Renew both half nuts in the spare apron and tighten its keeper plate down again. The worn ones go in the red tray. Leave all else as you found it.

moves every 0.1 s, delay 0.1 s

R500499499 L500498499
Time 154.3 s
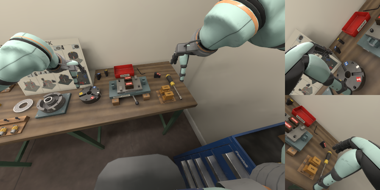C552 R531553318500600500490500600081t513490603i518589604m503590605e607520284 L427576330500600500510500400080t513510603i518411604m503410605e374553260

hold
R499500497499500502500
R496502495496500504500
R493504493493500506500e500504502
R489505490491500509500e500503501
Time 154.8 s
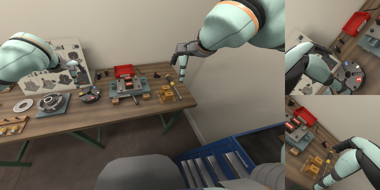C552 R530554317497600497490503599081t513490603i518589604m503590605e607521284 L427576330500600500510500400080t513510603i518411604m503410605e374552260

R486506486488500512500e503505500
R483506483484500514500e502506501
R480504480481501517500e503508501
R477501478478503521500e502510501
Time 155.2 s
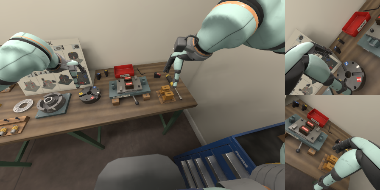C552 R523557311480596478489520597081t513490603i518589604m503590605e607522285 L427576330500600500510500400080t513510603i518411604m503411605e374552260

R474495477474506523500e504510501
R472488476470508525500e504511501
R472480477467511528500e504513500
R473472482463514529500e505515501
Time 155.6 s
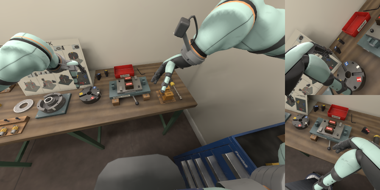C552 R510555300448569449484551584081t513490603i518589604m503590605e608526285 L427576330500600500510500400080t513510603i518411604m503411605e374553260

R475462490458516530500e503514501 L501498499
R479456501454519530500e504514500
R486452514450522530500e504515499
R494452528446524530500e505516498
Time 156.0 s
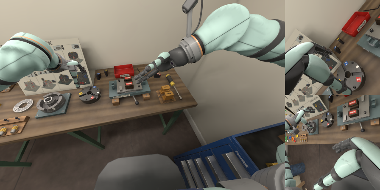C552 R498537296417502444470584546081t513490603i518589604m503590605e610532285 L427576330500600500510500400080t513510603i518411604m503411605e374553260

R502457543442525529500e504517499
R511466555440525528500e503516499
R519478563439525527500e503517499
R524492566438525526500e500515501
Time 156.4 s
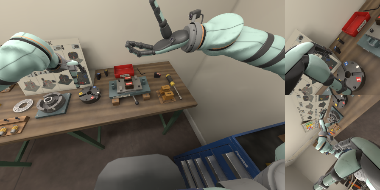C552 R498517316421439505439578488081t513490603i518589604m503590605e612538284 L427576330500600500510500400080t513510603i518411604m503411605e374553260

R526507564438524524500
R525521557439522522500
R521532546440521520500e494512507
R518542534442519517500e494511507
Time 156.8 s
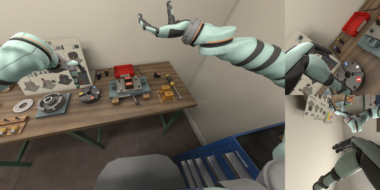C552 R510520347458461582410524465081t513490603i518589604m503590605e613543284 L427576330500600500510500400080t513510603i518411604m503411605e374553260

R513548519444517514500e492509508
R509549506446516511500e492507508
R506548494450513508500e491506508
R503545484453511505500e493505507
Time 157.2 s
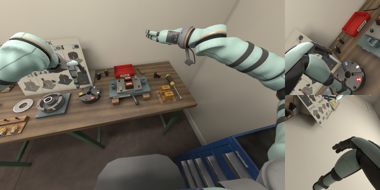C552 R517543357484535592402480491081t513490603i518589604m503590605e610547287 L427576329500600500510500400080t513510603i518411604m503410605e374552260

R502540477457509502500e493504507
R501534472461507500500e493504506
R501527470465505499500e493505506
R502520470469504498500e494504505
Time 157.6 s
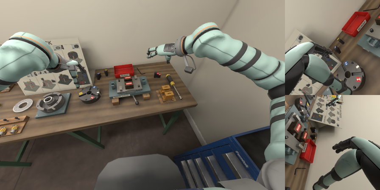C553 R518564347492585553404479519081t513490603i518589604m503590605e608549289 L427576329500600500510500400080t513510603i518411604m503410605e374552260

R502515471474502497500e494504505
R501510475478501497500e495503504
R501507479482501497500e495503504
R502504483487500498500e496502503
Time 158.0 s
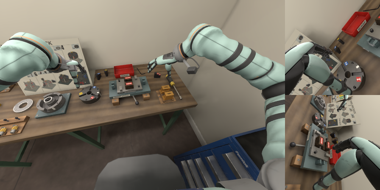C553 R519572334497599515405493529081t513490603i518589604m503590605e606551291 L427576329500600500510500400080t513510603i518411604m503410605e374552260

R501502488491500498500e498502502
R501500493495500499500
hold
hold
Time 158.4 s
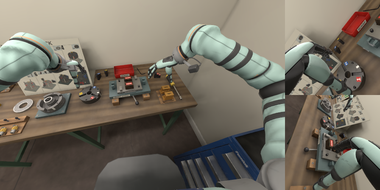C552 R520574328500600500405500530081t513490603i518589604m503590605e605551291 L427576329500600500510500400080t513510603i518411604m503410605e374552260

hold
hold
hold
R500497498
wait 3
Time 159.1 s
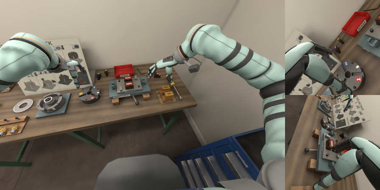C552 R520574328500600500405500530081t513490603i518589604m503590605e605551292 L427576329500600500510500400080t513510603i518411604m503411605e374553260

L502498499500502500500
L505498498500505500500
L508498498500509500500
L511498498500513500500
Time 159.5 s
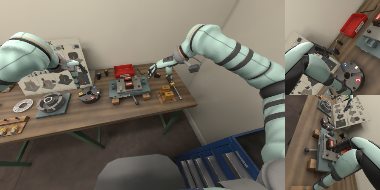C552 R520574328500600500405500530081t513490603i518589604m503590605e605551291 L429576329500600500504500400080t513510603i518411604m503411605e374553260

L514497498500515500500
L516497498501517500500
L516497498501518500500
L516496498500518500500
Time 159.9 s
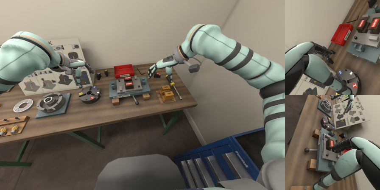C552 R520574328500600500405500530081t513490603i518589604m503590605e605551291 L435576329500600500480500402080t513510603i518411604m503410605e375555261

L516497498500517500500
L515497497500517499500
L515497497500518499500
L516497498500518500500e510510511
